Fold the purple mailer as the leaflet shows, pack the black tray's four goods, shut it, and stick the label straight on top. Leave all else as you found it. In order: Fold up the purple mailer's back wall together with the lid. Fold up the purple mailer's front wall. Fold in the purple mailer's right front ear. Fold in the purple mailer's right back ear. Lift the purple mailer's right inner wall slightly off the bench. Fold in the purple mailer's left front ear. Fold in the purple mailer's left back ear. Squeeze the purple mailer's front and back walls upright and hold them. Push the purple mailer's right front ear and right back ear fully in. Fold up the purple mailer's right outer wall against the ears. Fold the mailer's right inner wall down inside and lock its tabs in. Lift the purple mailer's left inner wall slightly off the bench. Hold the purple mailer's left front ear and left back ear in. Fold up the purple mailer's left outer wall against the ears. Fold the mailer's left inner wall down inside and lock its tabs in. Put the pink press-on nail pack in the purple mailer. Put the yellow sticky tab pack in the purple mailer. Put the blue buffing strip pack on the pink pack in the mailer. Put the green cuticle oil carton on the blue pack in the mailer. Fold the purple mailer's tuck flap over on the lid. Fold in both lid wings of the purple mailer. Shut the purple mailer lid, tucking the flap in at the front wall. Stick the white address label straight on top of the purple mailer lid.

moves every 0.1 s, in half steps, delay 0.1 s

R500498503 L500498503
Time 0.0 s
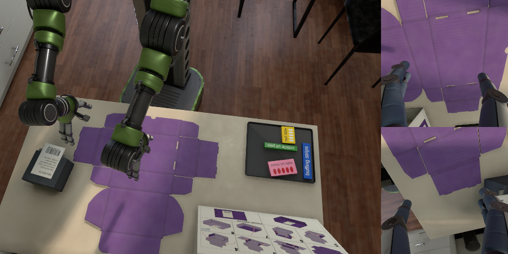C567 R404732354500600500466500406126t500425646i512574647m488574647e401649420 L462732323500600500534500594126t500575645i512426647m488426647e484646383

R510496497488508496500 L495498494494508508500
R524494485471522489500 L484500478484518521500
R532488484456534479500 L477492471475528531500
R534478488447542473500 L474478471470534537500
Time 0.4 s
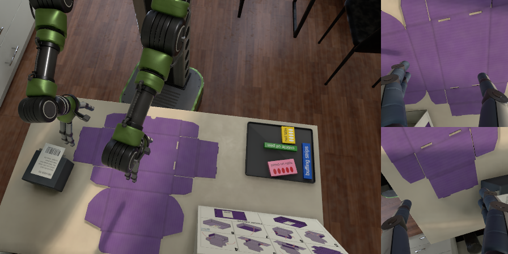C567 R407732351505599485455489412126t500425646i512574647m488574647e401654427 L460732319489599493543512590126t500575645i512426647m488426647e486649385

R530470497443544470500 L477458481469538539500
R524462505442544467500 L482442491467538541500
R520460513442544467500 L486432502467538541500
R518456516443544465500 L490424510466540539500
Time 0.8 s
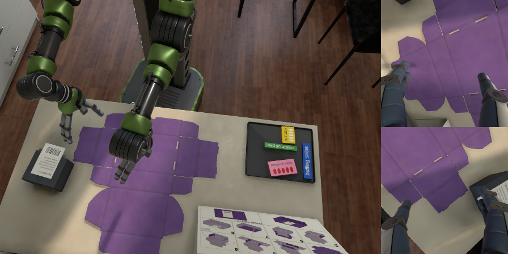C567 R411727351513589457435475428126t500425646i512574647m488574647e400666448 L456725317468593482554534577126t500575645i512426647m488426647e491658396

R517454520443546465500 L491418516466540539500
R518452523443546465500 L493414520464540538500
R519450524443546465500 L493412522464538538500
R518448526443546465500 L492412524465538537500
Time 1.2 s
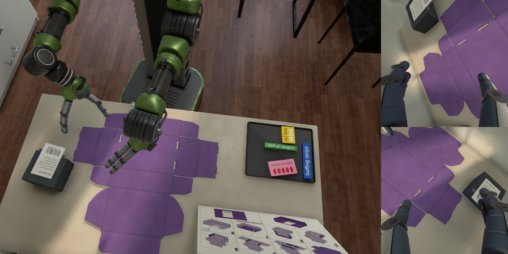C567 R414719353514569429415472456126t500425646i512574647m488574647e402673470 L454712319445579475558559556126t500575645i512426647m488426647e497665407

R517446528445546467500 L494410525465538537500
R516442529445548467500 L493410527465540537500
R516444529448546469500 L495414526465536534500
R514446528454542471500 L495422524467532531500
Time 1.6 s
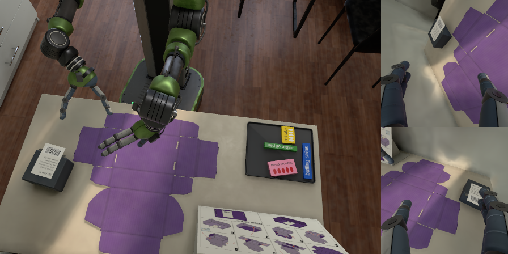C567 R417710356504544410403480486126t500425646i512574647m488574647e404673490 L453697323425562475554578531126t500575645i512426647m488426647e501668414

R509454524462536477500 L496436522473526527500
R507462520472530481500 L497448518479522522500
R504476515481520488500 L498466513485514514500
R503486510 L498478506491508508500
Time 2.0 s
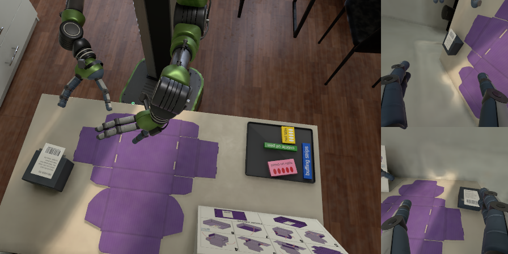C567 R418703359491528404401491506126t500425646i512574647m488574647e403672499 L452688326416549478547587513126t500575645i512426647m488426647e503669418

L499490504
hold
hold
R500498503498500499500
hold
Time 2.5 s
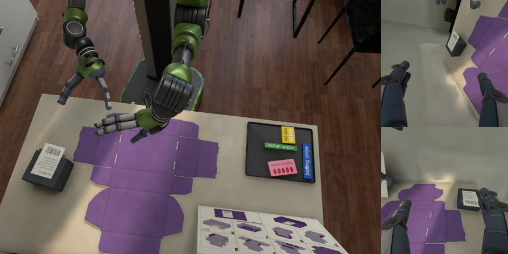C567 R418702360490526404401492508126t500425646i512574647m488574647e403672500 L452687326414547478545588511126t500575645i512426647m488426647e503669418

hold
L499498504
hold
hold
hold
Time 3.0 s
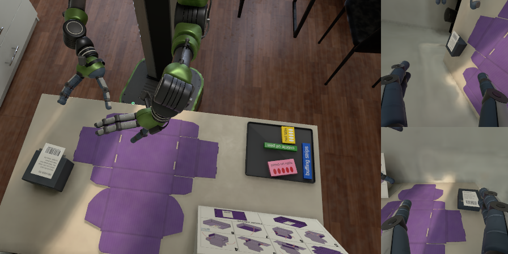C567 R418702360490526404401492508126t500425646i512574647m488574647e403672500 L452687326414547478545588511126t500575645i512426647m488426647e503669419

B500501502
B501506512
B503515529
B504523546
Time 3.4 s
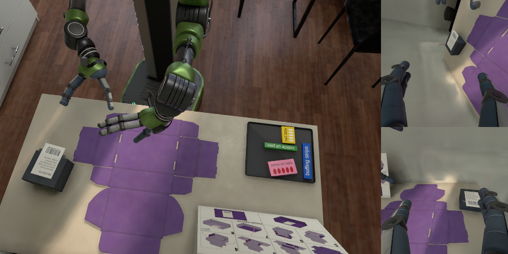C567 R425702357494526403400493504126t500425646i512574647m488574647e405672496 L459687325416547475545588513126t500575645i512426647m488426647e508669419

B504528555
B504529556
B504526549
B503518535
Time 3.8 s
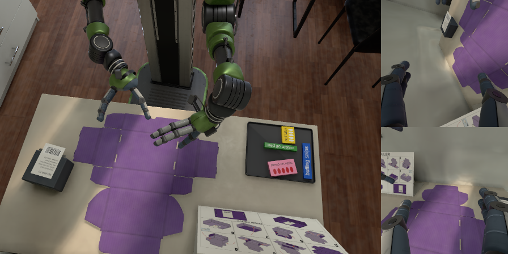C567 R459703346509526404401492488126t500425646i512574647m488574647e414672481 L498687320420547462542589520126t500575645i512426647m488426647e529669422

B501508516
hold
hold
hold
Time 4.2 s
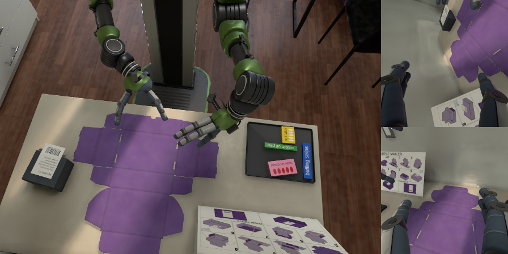C567 R462702346512526404401493486126t500425646i512574647m488574647e416672479 L502687321422547459542588521126t500575645i512426647m488426647e532669423

hold
hold
hold
hold
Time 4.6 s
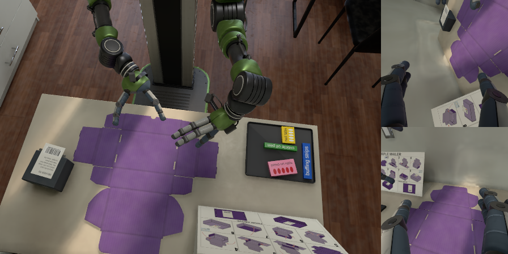C567 R463703346512526404401492485126t500425646i512574647m488574647e416672479 L504687321421547459541588522126t500575645i512426647m488426647e532669422

hold
hold
hold
hold
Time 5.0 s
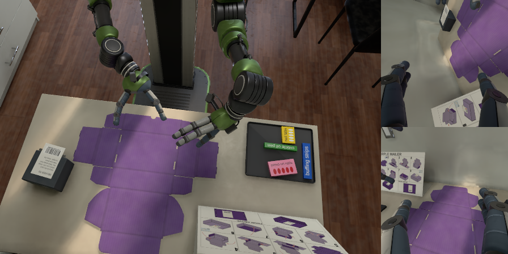C567 R463702346512526404401492486126t500425646i512574647m488574647e416672479 L503687321422547459542588521126t500575645i512426647m488426647e532669423

hold
hold
R500506503e501508498 L500506503e500508500
R499520502e501522498 L499520502e500522500
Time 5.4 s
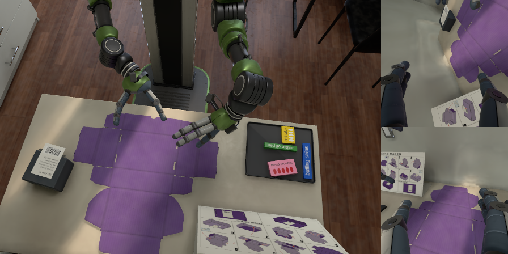C567 R463703346512526404401492486126t500425646i512574647m488574647e416672479 L503688321422547459542588521126t500575645i512426647m488426647e532670423

R499540502e501538498 L498538503e500538500
R499556502e501550498 L499556502e500550500
R499564502e501556498 L500564503e499556502
R500564503e501558498 L500564503e500558500
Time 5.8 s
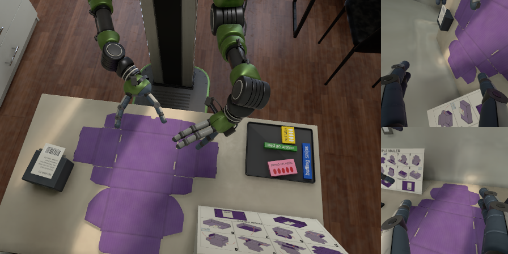C567 R463710346512526404401492486126t500425646i512574647m488574647e416679479 L503695321422547459542588521126t500575645i512426647m488426647e532676423

R500562503e501558498 L500560503e500558500
R500558503e501558498 L500558503e500558500
R500554503e501558498 L499554502e500556497
R499554502e501558498 L499554502e500556497
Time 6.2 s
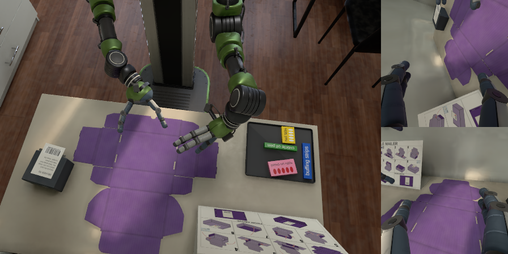C567 R463721346512526404401492486126t500425646i512574647m488574647e416688479 L503706321422547459542588521126t500575645i512426647m488426647e532686423

R499548502e500558500 L499550502e500556497
R499538502e500552500 L500538503e501552496
hold
hold
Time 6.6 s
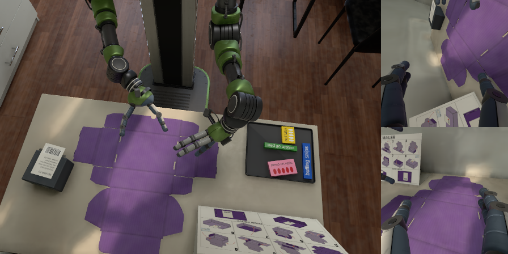C567 R463727346512526404401492485126t500425646i512574647m488574647e416696479 L503712321422547459542588522126t500575645i512426647m488426647e532694423

hold
L499500502
hold
hold
R501542498 L499508492499500502500
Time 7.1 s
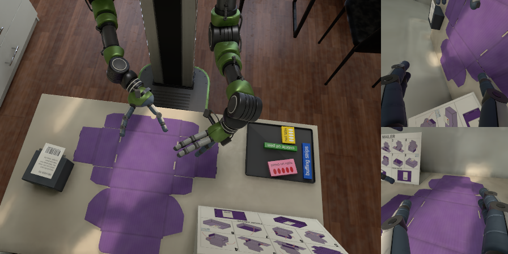C567 R463727346512526404401492486126t500425646i512574647m488574647e416697479 L503712321422547459542588521126t500575645i512426647m488426647e532694422

R504582495 L499514482496502505500
R504608495 L499520472497502508500
R504606495 L499522467497502508500
R502588497 L498522466497502508500
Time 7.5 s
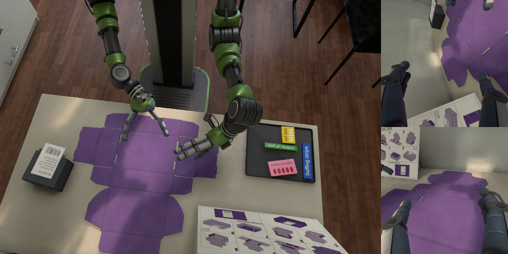C567 R464741345512526404401492485126t500425646i512574647m488574647e417697475 L503714317420544460539590520126t500575645i512426647m488426647e533693420

R501568498 L497524468497502508500
R500552500 L497524468497502508500
R499542502 L498522469494502508500
R499536502 L499524467495502506500
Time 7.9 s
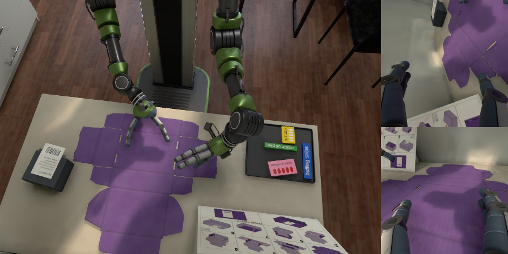C567 R464751344512525404401492486126t500425646i512574647m488574647e418698470 L503718311417539460535592518126t500575645i512426647m488426647e533692416

R499528502 L499522467495502506500
L498522466497502508500
R500512507 L498524466497502508500
R501510528 L498524466496502509500
